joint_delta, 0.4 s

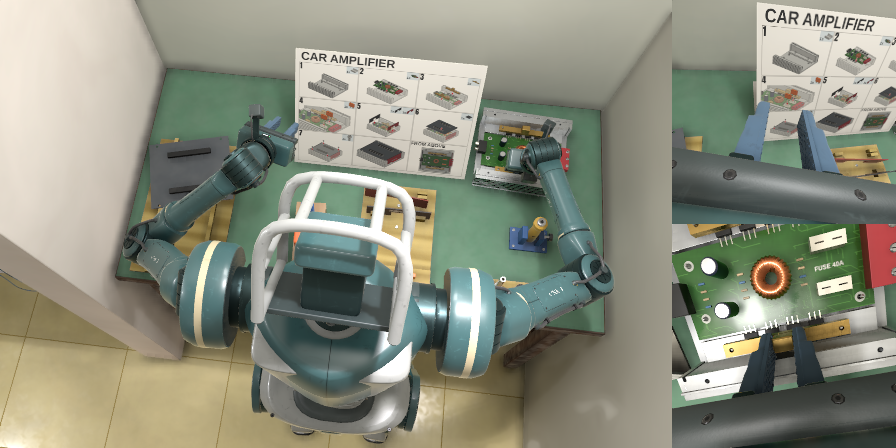R joints 40 51 -48 78 -124 70 22, 537 -394 45, 26 -2 -96, -6 -100 0, 19. L joints 29 39 -26 139 -152 88 36, 462 162 293, 78 -22 -58, -27 -96 1, 30. Torso joints 467. Base. Camera -213 -45 1539, 35 6 -93, 12 -99 -2

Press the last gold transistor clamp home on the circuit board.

R498496499493498495498481 B500500500
